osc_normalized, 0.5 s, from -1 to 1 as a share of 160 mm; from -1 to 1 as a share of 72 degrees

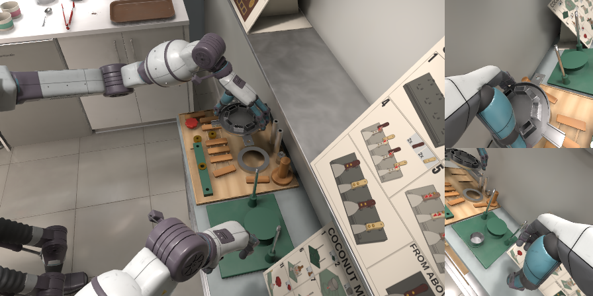R 724 -381 244, 0 0 -100, 94 34 0, 65, tips 21 15 153, 30 100 155, 6 101 154. L 889 90 210, 2 -1 -100, -82 57 -2, 119, tips 22 24 146, 30 -140 147, 6 -137 151. Base. Camera 633 -705 1027, 16 63 -76, 98 -22 2

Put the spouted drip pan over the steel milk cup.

[0.000, 0.000, 0.000, 0.000, 0.000, 0.000, -0.11, 0.000, 0.000, 0.000, 0.000, 0.000, 0.000, 0.000, 0.000, 0.000, 0.027, -0.833, 0.250, 0.000, 0.000, 0.000, -1.00, 0.000, 0.006, 0.000, -0.003, 0.006, 0.003, 0.005, 0.007, 0.001, 0.000, 0.000, 0.000]
